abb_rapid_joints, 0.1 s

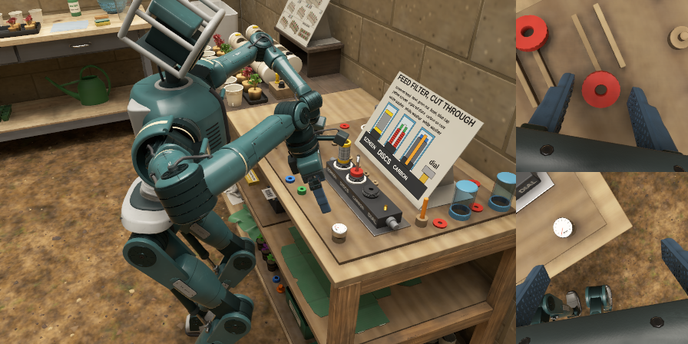R joints 140 66 -120 126 -82 81 56, 405 -267 238, 34 0 -94, 1 -100 0, 110. L joints 104 53 -124 112 -104 87 132, 415 338 39, 0 42 -91, 95 -27 -12, 53. Torso joints 336. Base. Camera 306 -1074 834, -5 83 -55, 100 3 -4
T_ROB_R: MoveAbsJ [139.6,65.6,-119.9,126.2,-81.9,81.0,56.4], vmax, fine, tool0;
T_ROB_R: g_MoveTo 110.0;
T_ROB_L: MoveAbsJ [104.4,53.3,-124.0,111.7,-103.6,87.1,131.8], vmax, fine, tool0;
T_ROB_L: g_MoveTo 53.3;
Set_torso [336.0];
Set_base [0.0,0.0,0.0];

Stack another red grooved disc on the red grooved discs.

T_ROB_L: MoveAbsJ [103.6,53.6,-124.3,111.4,-104.5,86.2,131.6], vmax, fine, tool0;
Set_base [0.0,-0.1,0.0];
